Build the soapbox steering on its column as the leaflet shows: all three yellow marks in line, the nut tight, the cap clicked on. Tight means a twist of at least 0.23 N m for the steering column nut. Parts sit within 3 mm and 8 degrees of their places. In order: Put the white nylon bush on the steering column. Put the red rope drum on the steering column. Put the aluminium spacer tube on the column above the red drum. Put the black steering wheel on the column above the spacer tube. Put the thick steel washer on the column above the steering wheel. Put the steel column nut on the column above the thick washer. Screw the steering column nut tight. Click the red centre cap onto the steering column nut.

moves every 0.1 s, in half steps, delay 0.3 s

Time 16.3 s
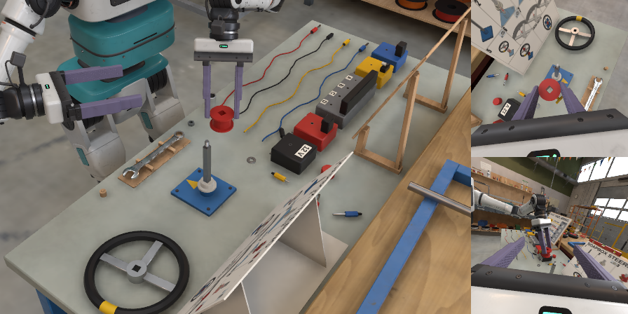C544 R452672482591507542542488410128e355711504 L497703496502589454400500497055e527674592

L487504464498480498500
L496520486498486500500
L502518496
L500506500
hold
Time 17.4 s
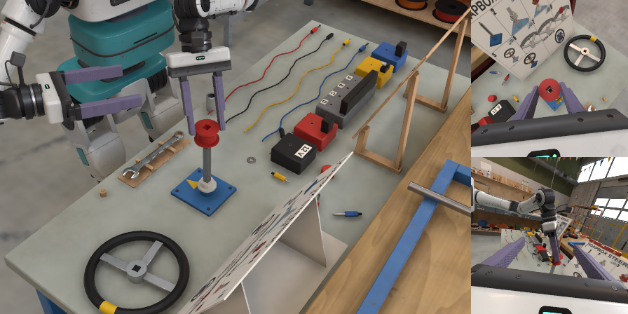C544 R452672482591507542542488410128e355711504 L491702481514589456404500471055e510666576

L500518500
hold
hold
L500500500
hold
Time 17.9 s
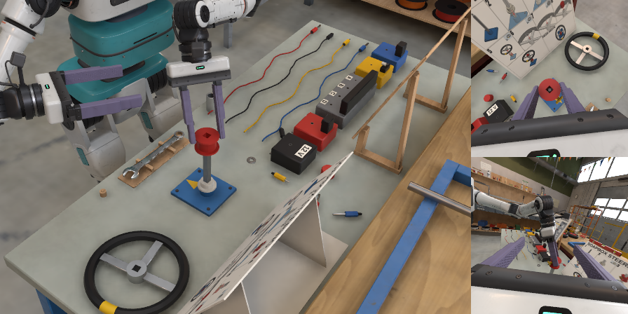C544 R452672482591507542542488410128e355711504 L491707481514588456405500470055e510670576

L500502500
L500512500
L500526500
L500548500
L500568500
L500576500
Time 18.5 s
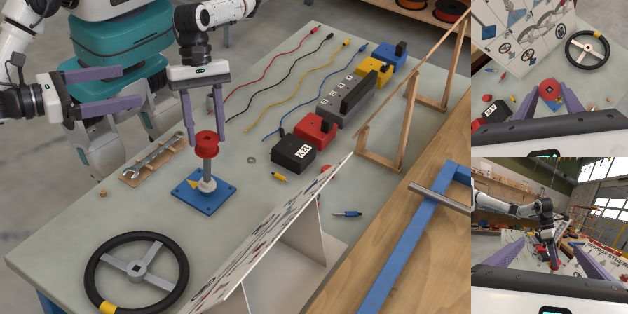C544 R452672482591507542542488410128e355711504 L491710481514589456405500470055e510670577

L500574500
L500558502
L500540502
L500524500
L500514500
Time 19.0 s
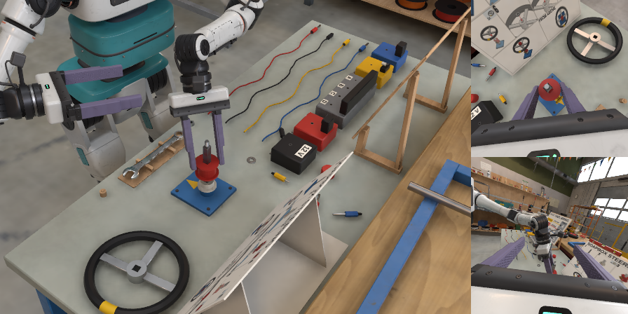C544 R452672482591507542542488410128e355711504 L491729481514589456405500470055e510680579

L500506500
hold
hold
L500502500500500500517
hold
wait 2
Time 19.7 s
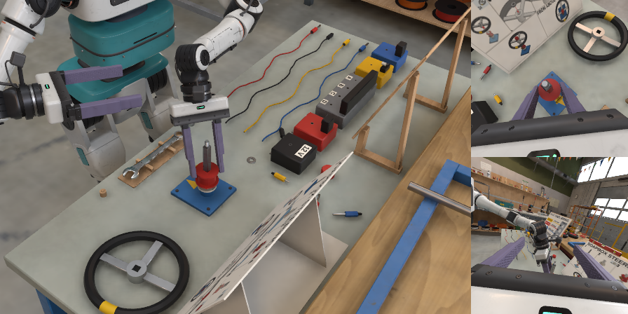C544 R452672482591507542542488410128e355711504 L491733481514588456405500470055e510683579

hold
hold
L498494506
L495484516500502500500
L493470534500504500478
L486458556502510500500
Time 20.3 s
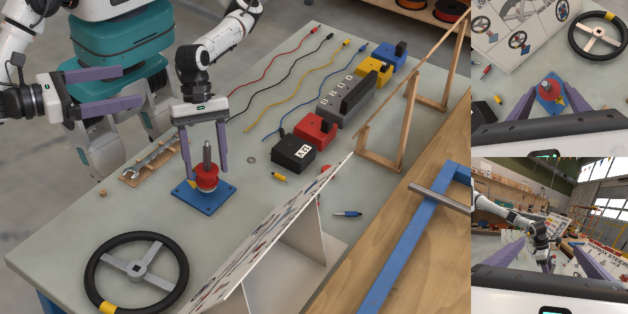C544 R452672482591507542542488410128e355711504 L491733481514588456405500470072e510683579

L488460576502516500500
L491470590502522500500
L495486598504528502500
L497498598504532500500
L499504598504534500500e548520576
